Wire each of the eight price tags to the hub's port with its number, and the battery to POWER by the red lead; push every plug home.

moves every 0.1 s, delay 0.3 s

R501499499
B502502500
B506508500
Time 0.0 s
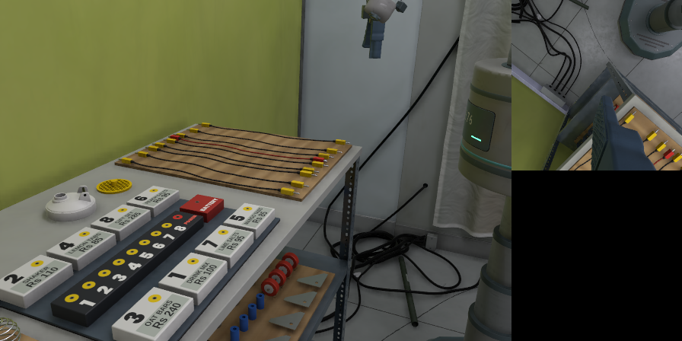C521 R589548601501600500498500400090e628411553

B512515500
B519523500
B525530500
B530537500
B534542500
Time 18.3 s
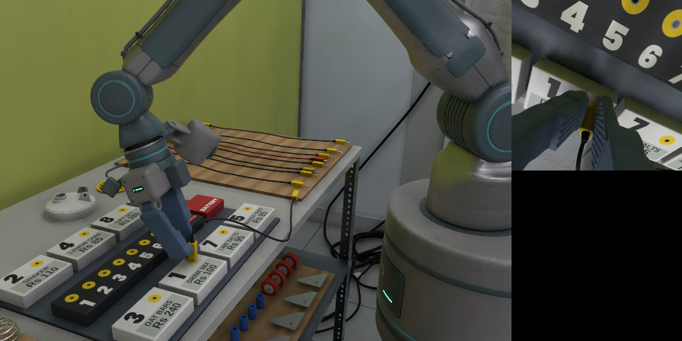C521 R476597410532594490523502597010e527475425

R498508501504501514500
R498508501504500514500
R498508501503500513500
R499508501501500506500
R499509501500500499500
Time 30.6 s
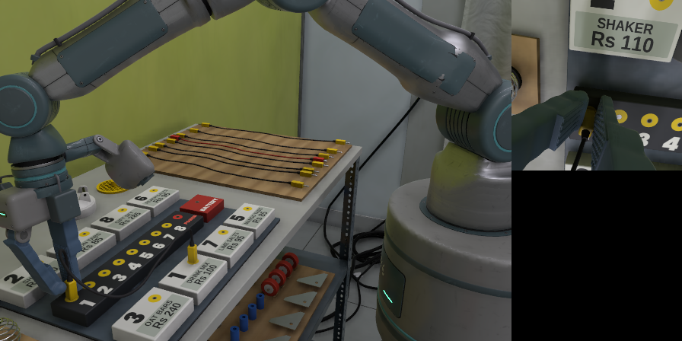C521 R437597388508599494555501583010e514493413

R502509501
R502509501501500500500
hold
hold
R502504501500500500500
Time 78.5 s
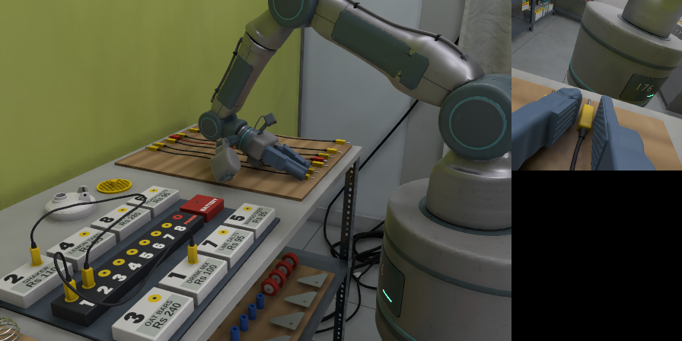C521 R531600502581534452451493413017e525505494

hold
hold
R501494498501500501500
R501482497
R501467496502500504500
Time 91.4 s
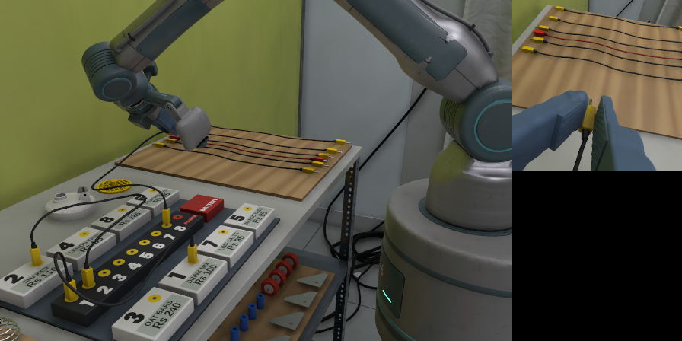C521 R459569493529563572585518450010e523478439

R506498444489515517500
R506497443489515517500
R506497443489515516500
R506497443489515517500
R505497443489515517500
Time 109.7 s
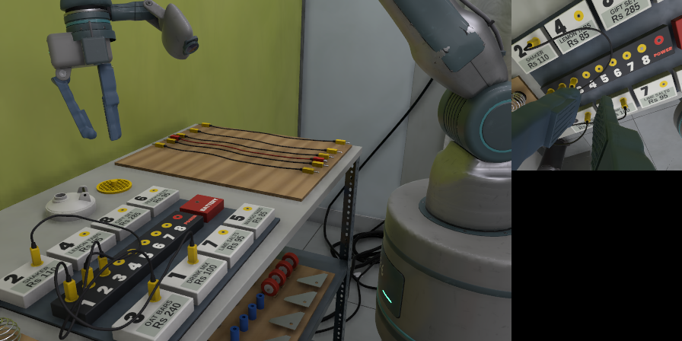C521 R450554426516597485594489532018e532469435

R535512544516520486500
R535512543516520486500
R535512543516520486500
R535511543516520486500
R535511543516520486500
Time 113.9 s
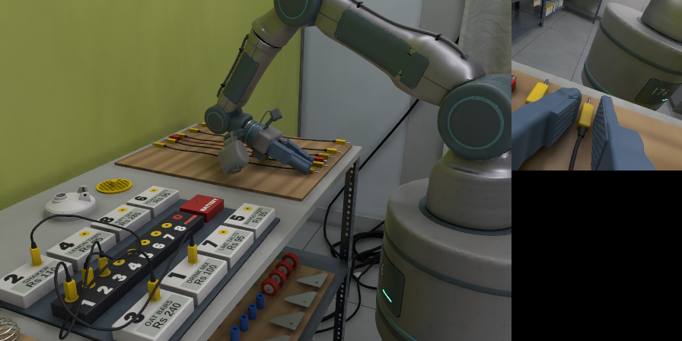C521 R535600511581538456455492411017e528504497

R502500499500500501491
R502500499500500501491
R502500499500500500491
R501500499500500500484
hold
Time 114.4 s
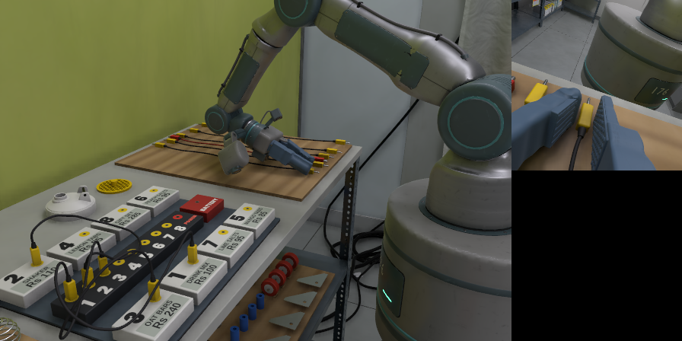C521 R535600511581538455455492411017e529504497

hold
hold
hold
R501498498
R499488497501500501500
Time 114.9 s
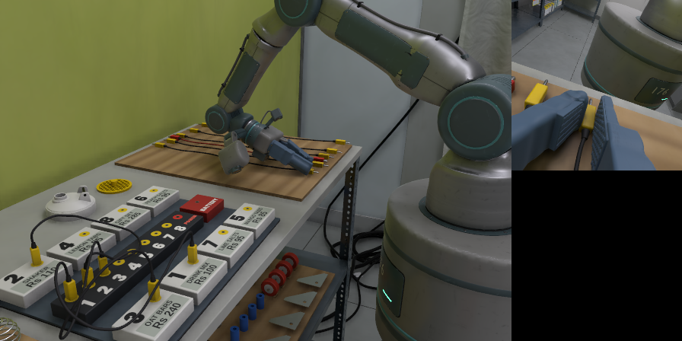C521 R535600511581538455455492411010e528505497

R496476494502500503500
R491464489503499507500
R486458484504499510500
R482456479506499514500
R479458476507499518500
R474463471508499520500
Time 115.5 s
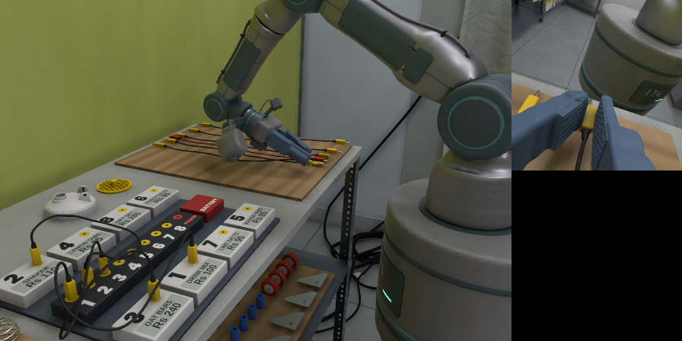C521 R532589508579545457456492411010e532490489

R470471467508499521500
R466480463509498521500
R464488461509498522500
R463494459508499522500
R463497459508499523500
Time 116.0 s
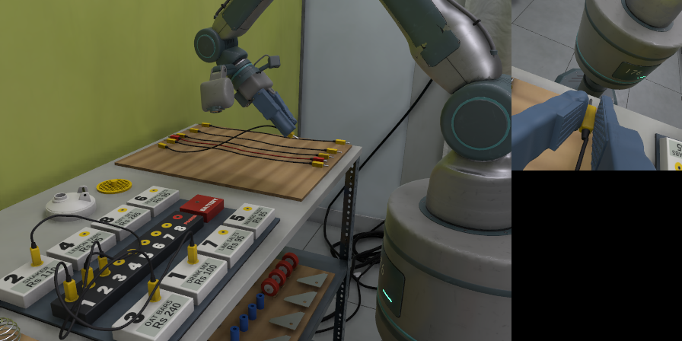C521 R518571493559574468462491408010e545467468

R462498459508499523500
R461498458508499522500
R461498458509499522500
R461498458509498523500
R462497459508498523500
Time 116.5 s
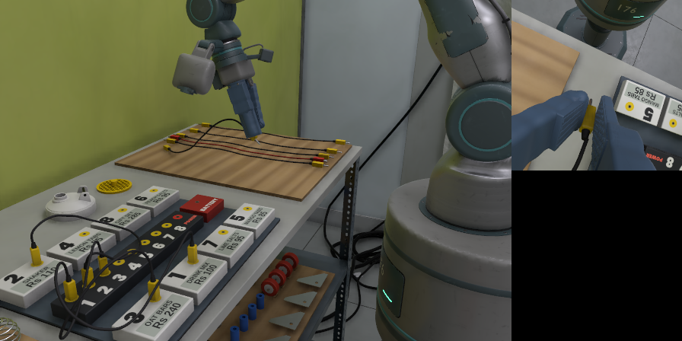C521 R496569470522596486469493405010e556456450

R462498459508498523500
R462501459508499521500
R463505460508498520500
R467516464506498517500
R473528470504499513500
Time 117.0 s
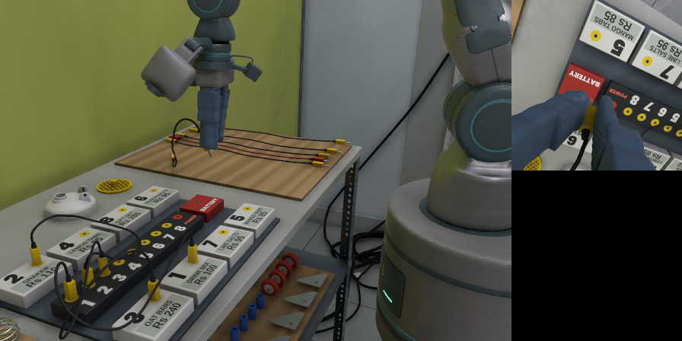C521 R477568450487599501474497403010e564452438

R483533482502499508500
R493531492501499505500
R500519499
hold
hold
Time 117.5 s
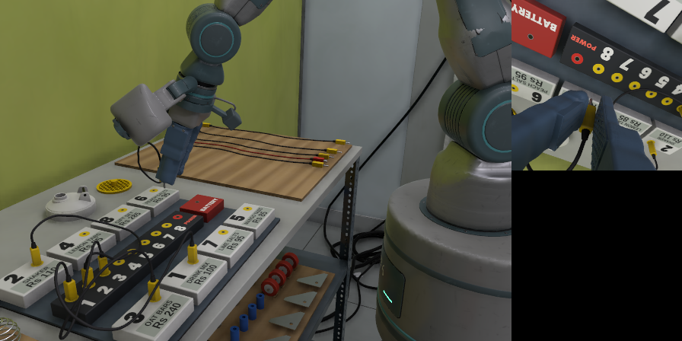C521 R463580435464593509477500403010e555456433

hold
hold
hold
R500499501
hold
R501499501
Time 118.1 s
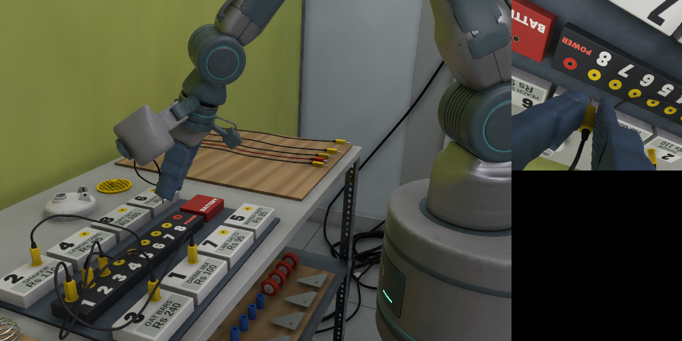C521 R463583435463592509477500403010e554456432

hold
hold
hold
R502511501500500501500
R503522501499500501500
R503523501499500501500
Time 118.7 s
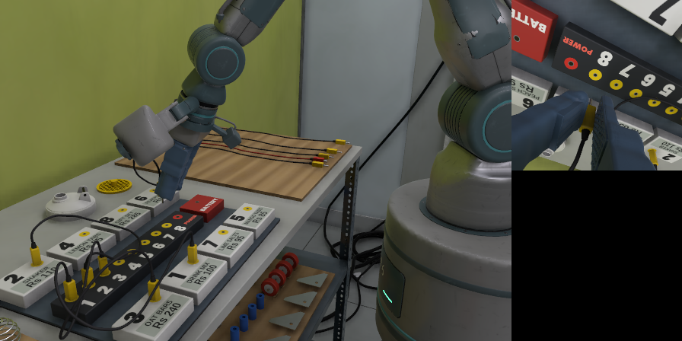C521 R463583435463592509477500403010e553456433

R503516500
R502510500
R502508500
R501507500
R501506500
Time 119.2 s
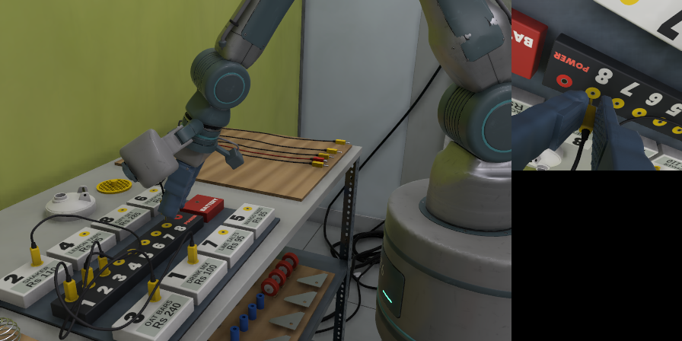C521 R463593436462592508477499403010e547459432

R501504500
hold
hold
hold
hold
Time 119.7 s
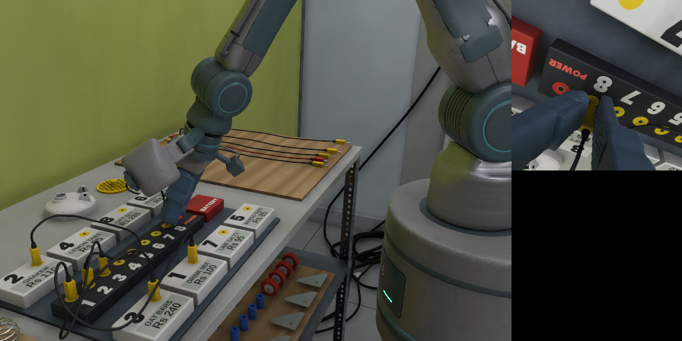C521 R463595436462592508477499403010e545460432

R501504501
R501506501
hold
R501501501500500500510
R501501501500500500507
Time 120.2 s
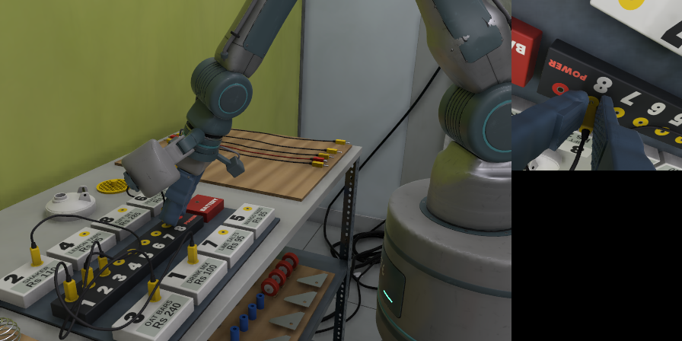C521 R463596436462592508477499403010e545461432

hold
hold
R502497500
R507488499
R512477497
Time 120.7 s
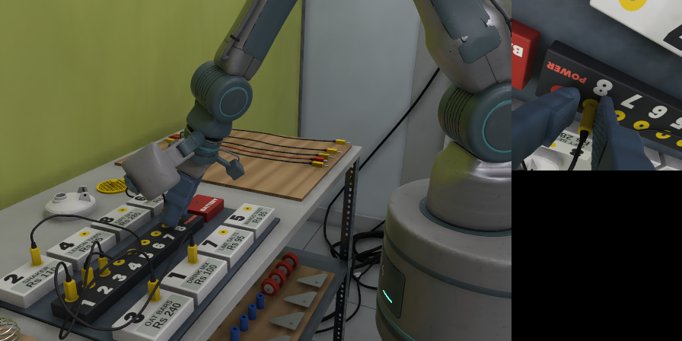C521 R463597436462592508477499403018e545461432

R516464495
R517457495501500500500
R517456496502499498500
R515460499503496496500
R509470509505492492500
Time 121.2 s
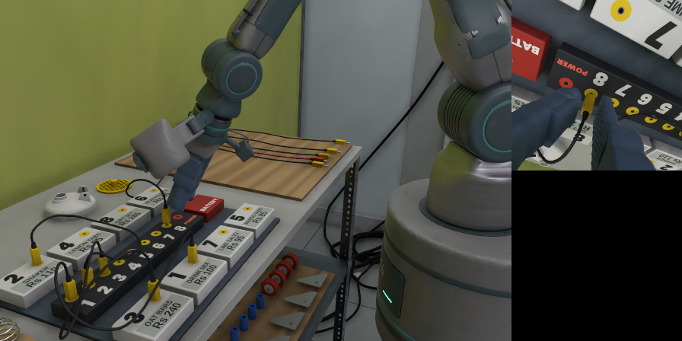C521 R469583434461592509477499403018e558454432

R503481520508489489500
R498492527512485485500
R497498530514482483500
R496502531515480482500
R495503531516480481500
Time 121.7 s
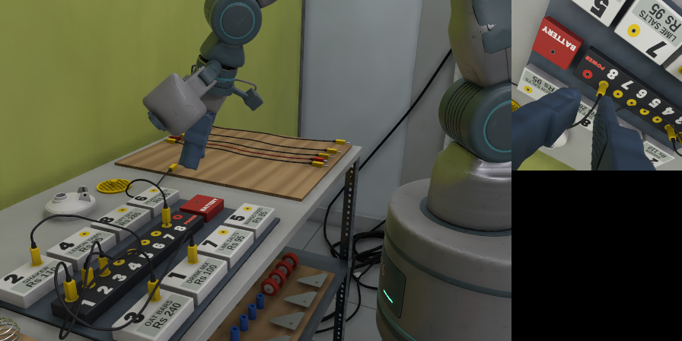C521 R473570441475596515495514401018e565451434

R495504531517480481500
R495504531517480481500
R495504531516479481500
R494503531516479481500
R493503532517480481500
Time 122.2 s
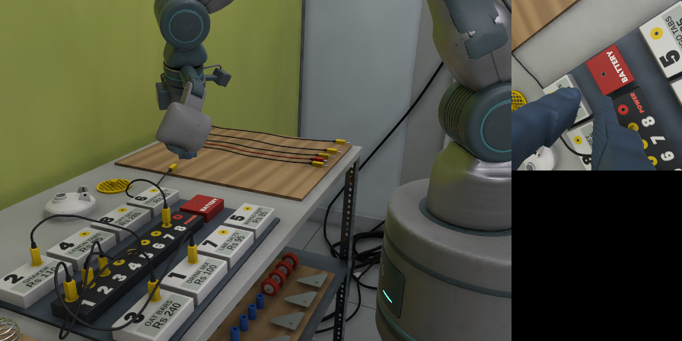C521 R470572457499593537539535415018e549458434

R493503531517480482500
R493503531516479482500
R493502531516479481500
R493503530517479481500
R493505530517479482500
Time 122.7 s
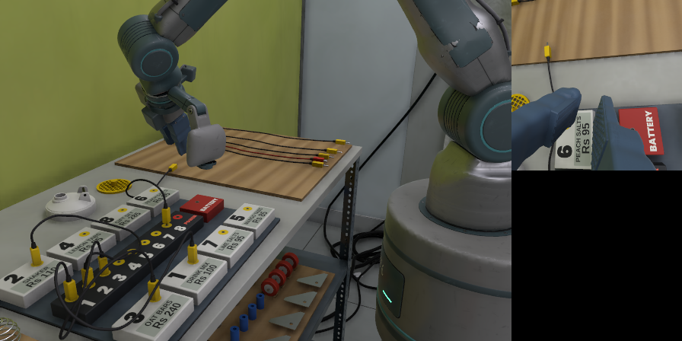C521 R466574474510576564579533448018e536467433

R493507529516479482500
R493509528516480482500
R495513523515482483500
R496517518513484486500
R498517512510487489500
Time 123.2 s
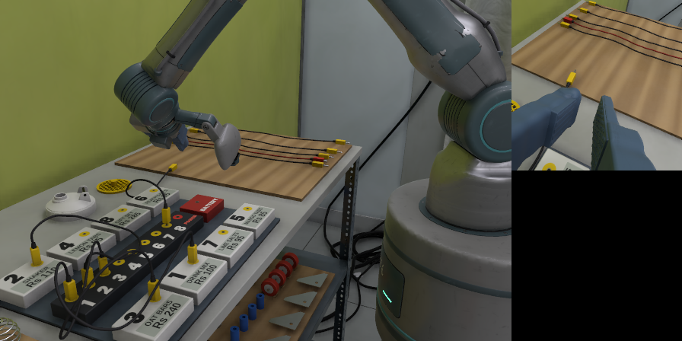C521 R461577490504552586599510489018e525476434

R501516508507490492500
R501509503504494496500
hold
R501499499500500500500
hold
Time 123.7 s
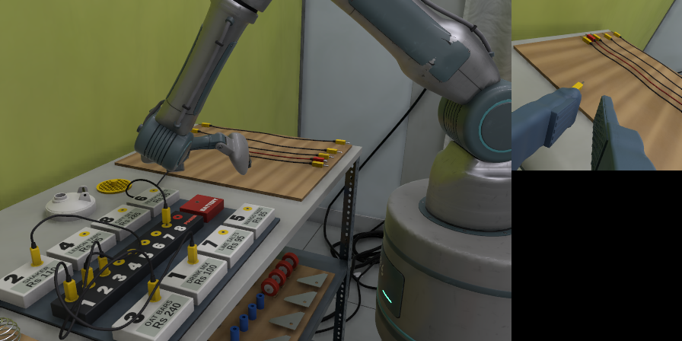C521 R460585496493537593599491511018e519483435

R500500502500501500500
R495503511500506500500
R490507522501511501500
R485513533501515501500
R484515538502517501500
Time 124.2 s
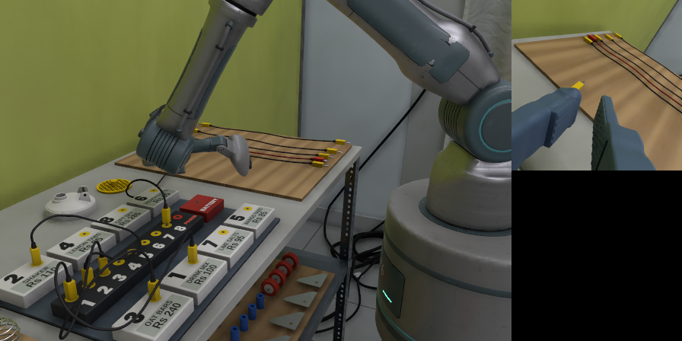C521 R458586499498537593599491505018e517485436

R489517536502517501500
R495517530501515501500
R500515522501509501500
R504513516501504501500
R505510510
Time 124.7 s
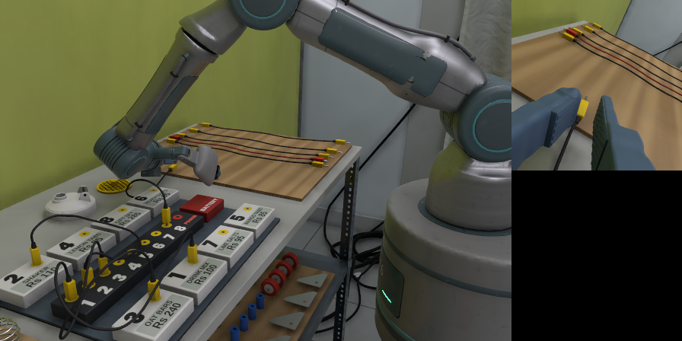C521 R453594515524535591597492477018e505506447

R504507506500500500500
R503503503
R502501501
hold
hold
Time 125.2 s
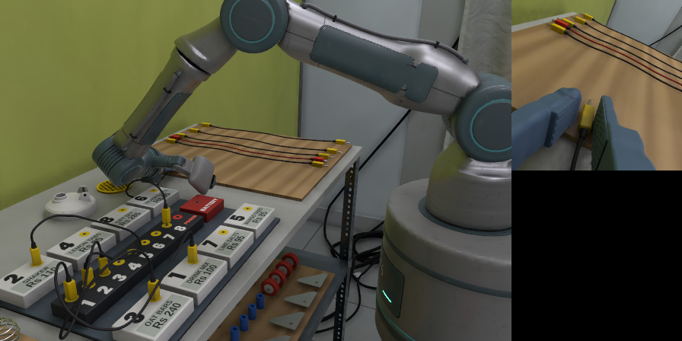C521 R454599521527535590596493473017e503511450

R502501500500500500491
R502501500500500500491
R502501500500500500491
R502501500500500500488
hold
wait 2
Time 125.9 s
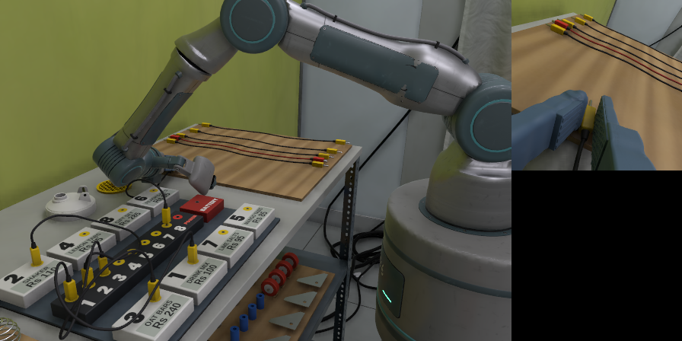C521 R454599521527534590596494474011e503511450

hold
R501494499499500499500
R500483497497499499500
R498469491494497498500
R496460483490494496500
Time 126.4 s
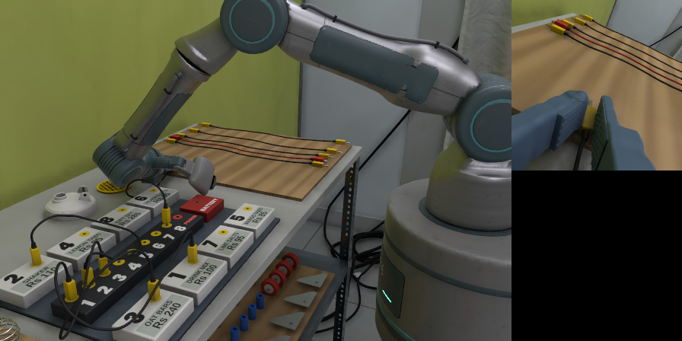C521 R454599521527534590596493474011e503511450

R493457475485490494500
R490457470480486492500
R489461465477484491500
R487467460475484490500
R485475454475483489500
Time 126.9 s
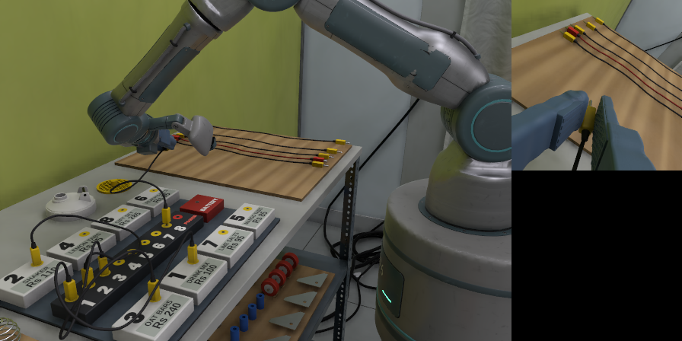C521 R450580511518552584597479491010e514490446

R484483449474482489500
R484490447474483489500
R484495445474483490500
R485499444474483489500
R485499444474483489500
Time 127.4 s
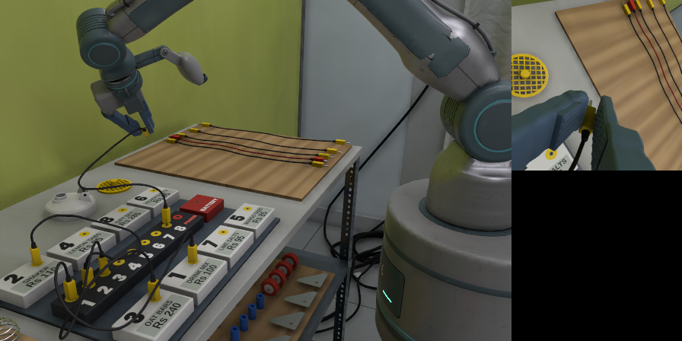C521 R443568487510582556588466534010e523478441

R485499444474483489500
R486499444473483489500
R487501445474483489500
R487504445475484489500
R489513449478486490500
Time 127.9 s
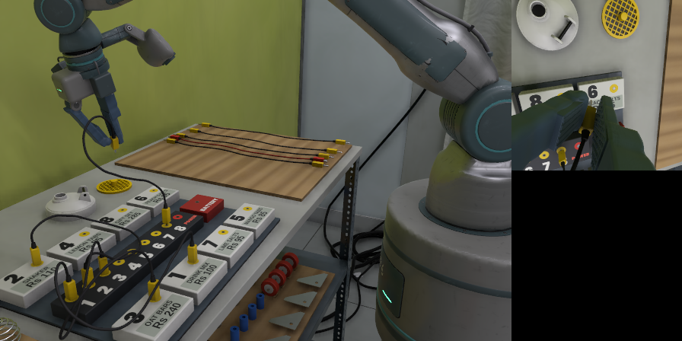C521 R434568457516597517564476573010e516486440

R491525456482488492500
R495533469487492495500
R499534483493496497500
R501525494497499498500
R502512499
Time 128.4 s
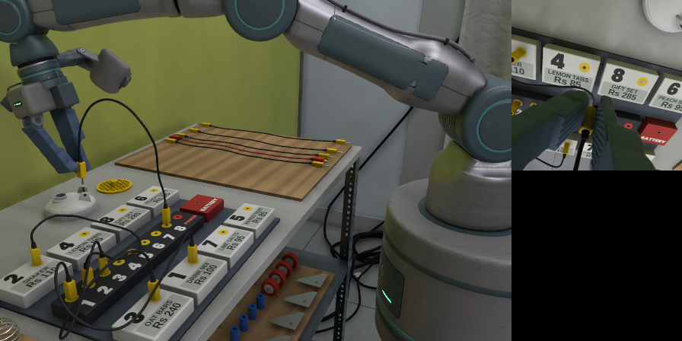C521 R427577433530595488541498591010e503509437

hold
R502499500500500501500
R502499500
hold
hold
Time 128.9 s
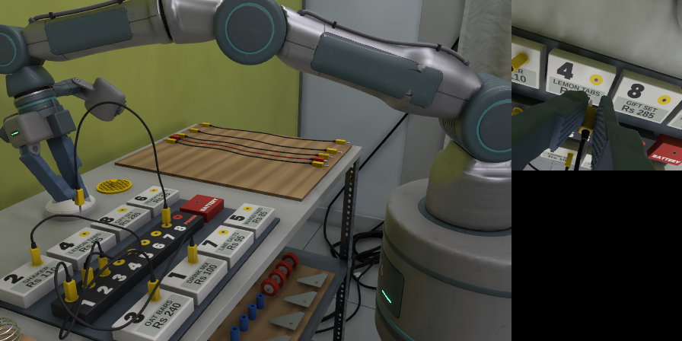C521 R427583432532594486540500592010e501513437

hold
hold
R503499500
hold
hold
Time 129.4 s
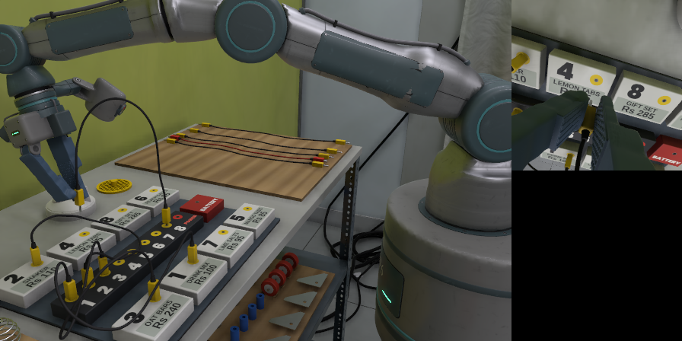C521 R427584432532594486540500592010e501513437

hold
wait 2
R502510500500500499500
R502521500
R502522500500500499500
R502514501
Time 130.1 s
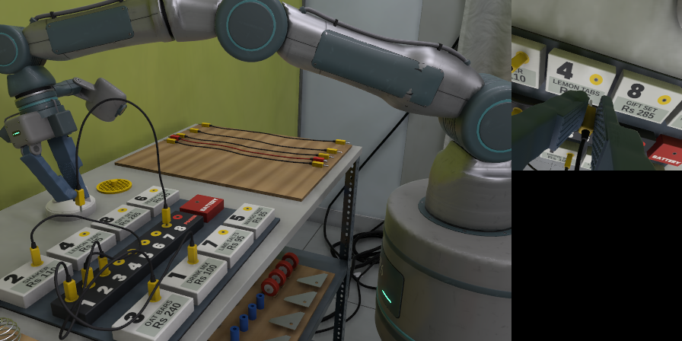C521 R427585432532594486540500592010e501513437

R503510501
R502508500
R501506500
R502506500
hold
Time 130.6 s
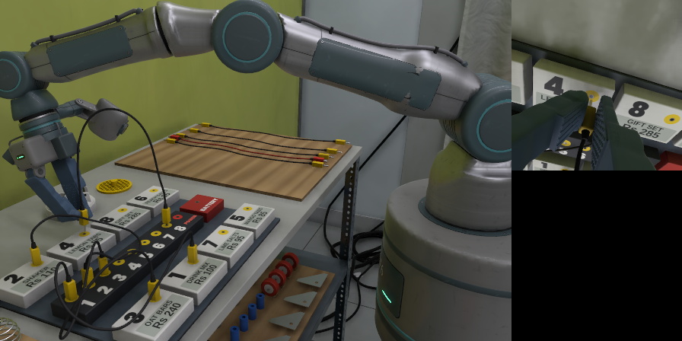C521 R427594432533593486540499592010e500517437

R503502500
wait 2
R503504500
R503507500
R503509500500500501500
R503509500501500503500
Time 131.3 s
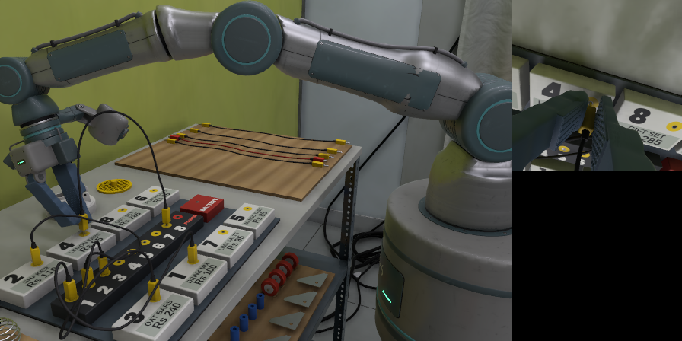C521 R427595432533593486540500592010e500517437

R501509500504500508500
R500510501507500512500
R500510501508500515500
R500509502507500514500
R500509501503500506500
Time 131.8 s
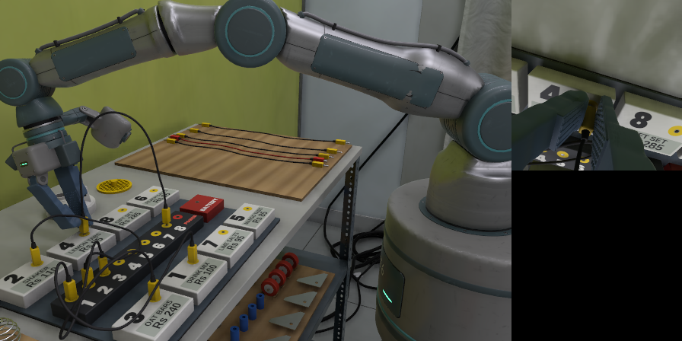C521 R427597432526596488540500592011e503508436

R501509501500500499500
R501509501499500497500
hold
hold
hold
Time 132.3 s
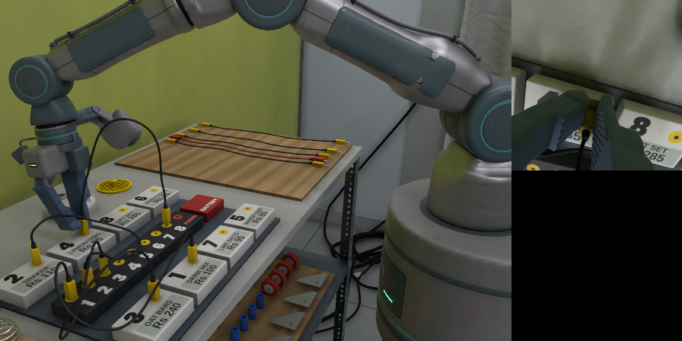C521 R426598432515599493540500591010e506502435

R502504500
R502500500500500500510
R503499499
hold
R502497499
R501495500
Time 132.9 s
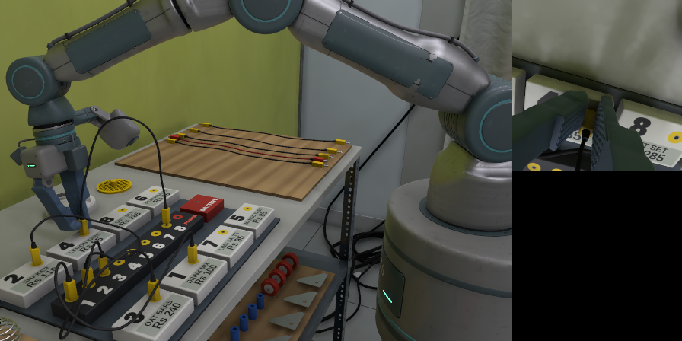C521 R426598432516599493541500591019e506502435

R498487502
R494476504
R493463505
R493454505
R494449504500502500500
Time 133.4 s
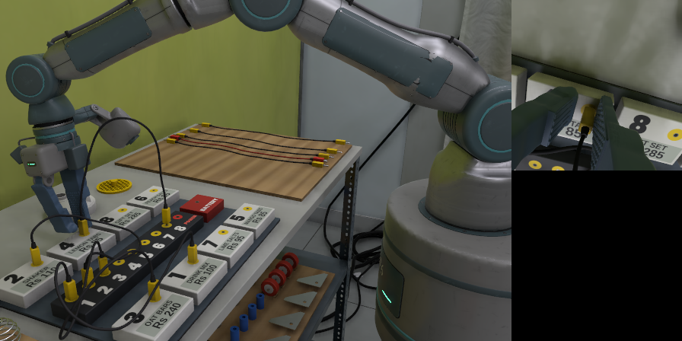C521 R426594433515599493540500591021e506501435

R498452504499505499500
R512463506499510499500
R528476509499516499500
R539487509499523500500
R541496510498528499500
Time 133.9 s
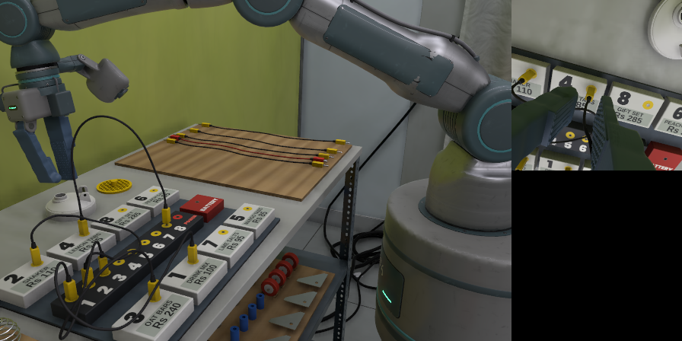C521 R424570435515598492548500588021e509496437

R541502510498531498500
R540504509498531498500
R541504508499531499500
R542504508499532499500
R541508508498532498500
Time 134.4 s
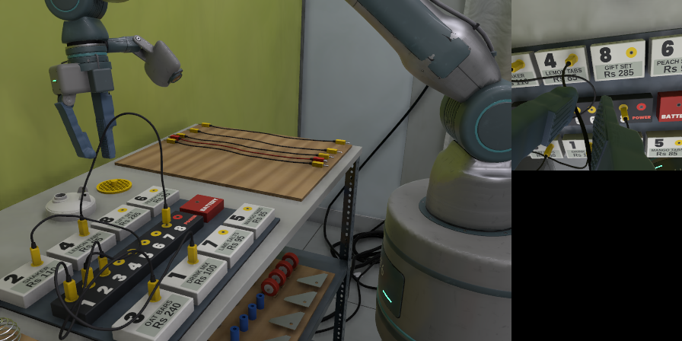C521 R442568440510598483581502558021e528473442

R537513506498531498500
R529521503498528498500
R520526498499524498500
R509526496499519499500
R502521494499514499500
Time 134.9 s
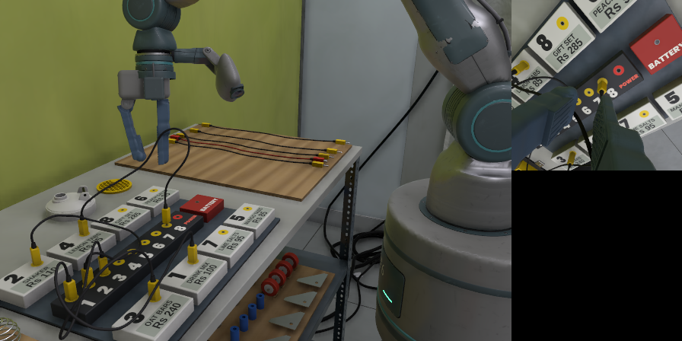C521 R463574443499597477600501503021e544462444

R501512497500507499500
R501503499500502500500
hold
hold
hold
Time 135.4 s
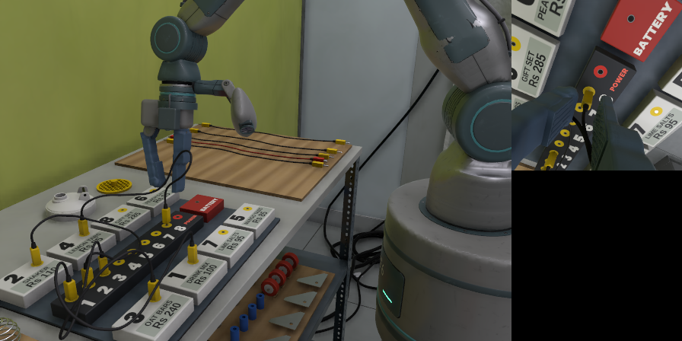C521 R466585442495597477597499477021e542463444

hold
R500499499
hold
R500499499
hold
hold
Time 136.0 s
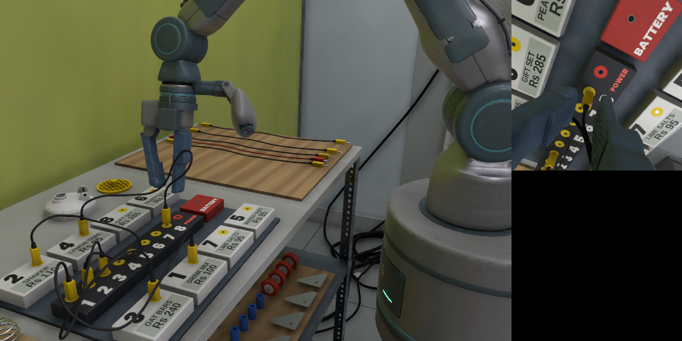C521 R466585442495597476597500477021e542463444

R500508495
R499517491
R499521490
R500518493500500501500
R501514495
R501511497
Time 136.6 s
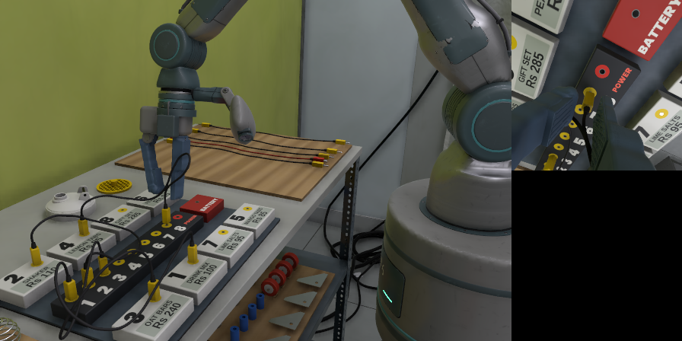C521 R465590439495597476597500477021e539465443

R500505498
R500501499
R501499500
hold
hold
